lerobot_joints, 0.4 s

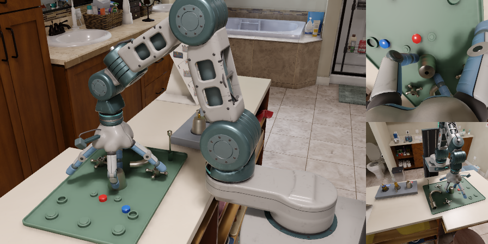R joints 0 4 10 123 0 47 63, 538 -20 39, 0 0 -100, 39 -92 0, 57, tips 0 -38 157, 124 0 138, 0 38 157, -124 0 138. Torso joints 586. Base. Camera 83 696 589, 31 -85 -43, -94 -34 -1
{"j1.pos": -0.4, "j2.pos": 4.3, "j3.pos": 9.6, "j4.pos": 123.4, "j5.pos": -0.1, "j6.pos": 47.1, "j7.pos": 63.5, "grip.pos": 36, "thumb_x.pos": 0.0, "thumb_y.pos": -38.1, "thumb_z.pos": 157.3, "index_x.pos": 123.8, "index_y.pos": 0.0, "index_z.pos": 137.9, "middle_x.pos": 0.0, "middle_y.pos": 38.0, "middle_z.pos": 157.2, "ring_x.pos": -123.8, "ring_y.pos": 0.0, "ring_z.pos": 138.0, "t1.pos": 585.5, "forward.pos": 0.0, "left.pos": 0.0, "turn_left.pos": 0.0}

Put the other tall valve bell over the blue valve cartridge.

{"j1.pos": -0.4, "j2.pos": 4.3, "j3.pos": 9.6, "j4.pos": 123.4, "j5.pos": -0.1, "j6.pos": 47.1, "j7.pos": 63.5, "grip.pos": 25, "thumb_x.pos": 0.0, "thumb_y.pos": -28.4, "thumb_z.pos": 156.0, "index_x.pos": 122.3, "index_y.pos": 0.0, "index_z.pos": 139.5, "middle_x.pos": 0.0, "middle_y.pos": 27.3, "middle_z.pos": 155.4, "ring_x.pos": -122.4, "ring_y.pos": 0.0, "ring_z.pos": 139.4, "t1.pos": 585.5, "forward.pos": 0.1, "left.pos": 0.0, "turn_left.pos": 0.0}
